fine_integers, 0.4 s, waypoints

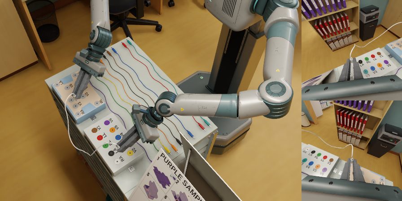R 854 -58 162, 67 17 -72, 28 -96 2, 10. L 836 248 161, 66 -17 -73, -27 -96 -2, 11. Base. Camera 1055 734 1241, -33 -45 -83, -81 59 0
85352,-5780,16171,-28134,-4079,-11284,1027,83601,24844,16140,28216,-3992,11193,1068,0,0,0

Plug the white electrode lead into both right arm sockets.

86507,-4951,9597,-27926,-3756,-11491,37,84798,24438,9638,27985,-3656,11420,0,-7,1,0
